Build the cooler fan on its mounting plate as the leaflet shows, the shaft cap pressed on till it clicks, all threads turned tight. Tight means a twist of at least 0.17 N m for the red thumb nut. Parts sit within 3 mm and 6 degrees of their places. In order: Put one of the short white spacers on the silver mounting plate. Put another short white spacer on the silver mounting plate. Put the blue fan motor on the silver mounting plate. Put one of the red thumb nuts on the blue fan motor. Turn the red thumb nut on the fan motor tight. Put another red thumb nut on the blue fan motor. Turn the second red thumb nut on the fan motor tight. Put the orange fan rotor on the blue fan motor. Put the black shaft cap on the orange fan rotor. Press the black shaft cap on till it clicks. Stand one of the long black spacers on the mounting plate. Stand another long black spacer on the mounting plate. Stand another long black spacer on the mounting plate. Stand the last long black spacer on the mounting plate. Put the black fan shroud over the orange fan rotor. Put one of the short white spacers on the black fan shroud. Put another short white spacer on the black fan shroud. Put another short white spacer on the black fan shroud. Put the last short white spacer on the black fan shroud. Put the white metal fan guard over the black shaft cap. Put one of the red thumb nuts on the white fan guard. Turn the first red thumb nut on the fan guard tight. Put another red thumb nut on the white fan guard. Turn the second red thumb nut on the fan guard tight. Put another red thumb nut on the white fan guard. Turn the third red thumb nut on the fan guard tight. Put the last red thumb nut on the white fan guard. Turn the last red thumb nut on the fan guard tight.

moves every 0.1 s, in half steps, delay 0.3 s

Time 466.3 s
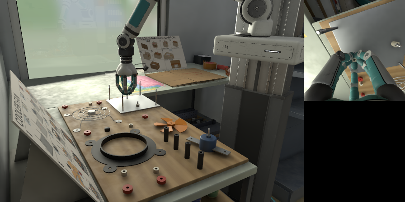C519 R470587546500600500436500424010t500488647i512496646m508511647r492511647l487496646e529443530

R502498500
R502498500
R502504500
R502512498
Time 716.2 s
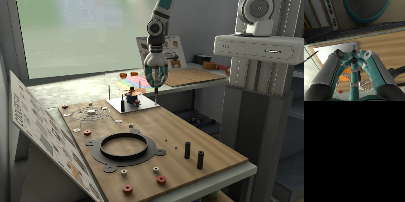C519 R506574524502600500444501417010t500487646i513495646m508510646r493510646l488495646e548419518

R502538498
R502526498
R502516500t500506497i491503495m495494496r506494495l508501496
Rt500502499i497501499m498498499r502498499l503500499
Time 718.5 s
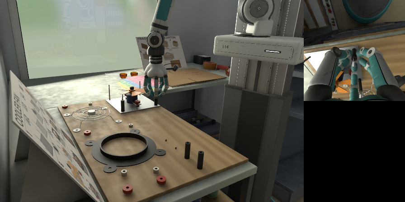C519 R506580524501600500444501417028t500478647i520493647m512517646r487518647l479493646e543423518

R518440428500510500500
R519466408500512500500
R520488400500516500500
R520500398500516500500
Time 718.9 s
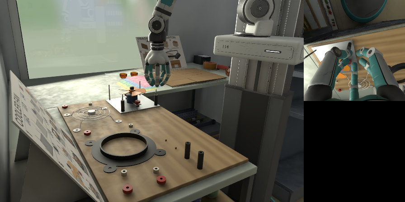C519 R508565514501600500440501420028t500478647i520493647m512517646r487518647l479493646e556413512

R520504398500516500500
R522506398498516500500
R522506398498514500500
R520504398498514500500
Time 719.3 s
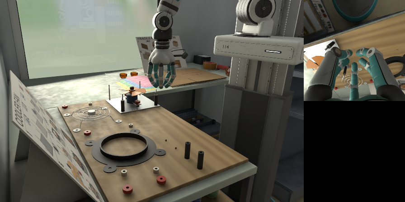C519 R512564493501600501431501427028t500478647i521493647m512517646r487518647l479493646e559412501

R520504398498516500500
R520504398498516500500
R522506398498516500500
R520506398498516502500
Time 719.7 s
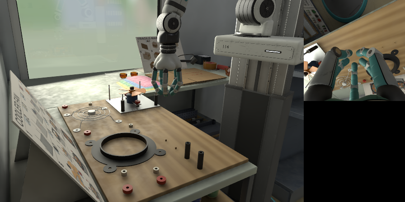C519 R517565470501600501424501435028t500478647i521493647m512517646r487518647l479493646e561413490

R520504398498516502500
R520502398498514500500
R520502400498514500500
R520504400498516500500
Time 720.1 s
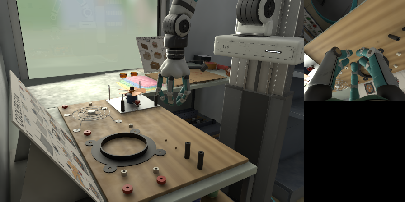C519 R521566451500600501417500444028t500478647i521493647m512517646r487518647l479493646e562415482

R520506400498516500500
R519508404498514500500
R517510422500512500500
R511512445498508500500
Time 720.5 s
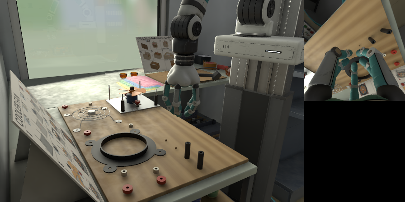C519 R526567426500600500411500455028t500478647i521493647m512517646r487518647l479493646e564420468

R506514473498504500500
R501514494
R500510502
hold
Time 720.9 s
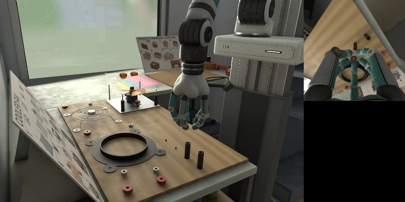C519 R529570413500600501408500461028t500478647i521493647m512517646r487518647l479493646e565425460

hold
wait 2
R499498504
R497498506
hold
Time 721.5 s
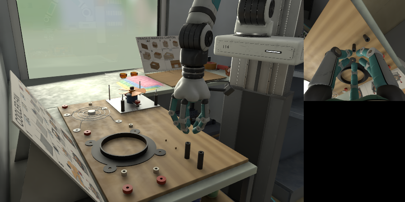C519 R529572413500600500408500461028t500478647i521493647m512517646r487518647l479493646e565426460

R499498504
hold
hold
R501508504
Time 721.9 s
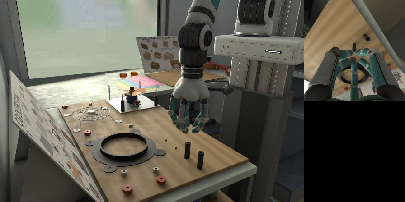C519 R528572413500600500408500461028t500478647i521493647m512517646r487518647l479493646e564426460

R501522504
R500542502
R500552502
R500550502
R499538504
R499526504
